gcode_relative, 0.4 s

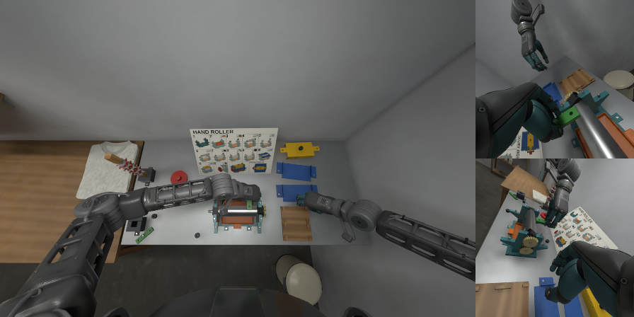R 276 -293 1005, 0 1 -100, 54 84 1, 33, tips 15 23 124, 24 70 125, 6 71 125, -10 41 66. L 309 -54 986, 0 -1 -100, -2 100 -1, 17, tips 15 -29 124, 24 -60 126, 6 -61 126, -10 -42 57. Base. Head 0 69. Camera 216 0 1722, 36 0 -93, 0 -100 0

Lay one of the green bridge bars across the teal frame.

T2 G91 G1 X-43.9 Y-42.2 Z-1.1 A0.1 B0.1 C-0.5 S2.3
